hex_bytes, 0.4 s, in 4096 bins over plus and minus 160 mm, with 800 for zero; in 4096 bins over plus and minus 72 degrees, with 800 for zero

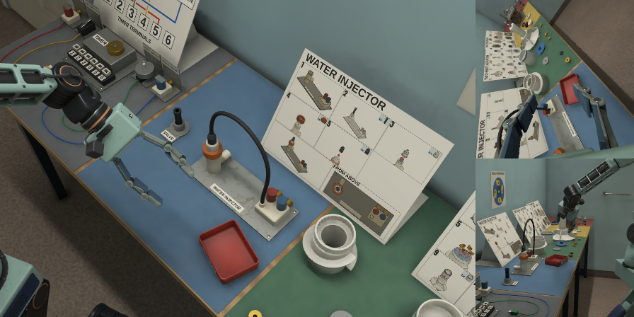R -134 885 580, 67 66 -33, -73 53 -42, 79. Base. Camera 1149, 0 81 59, 100 0 0

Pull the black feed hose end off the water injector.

5337908717B661AA7292C800800800
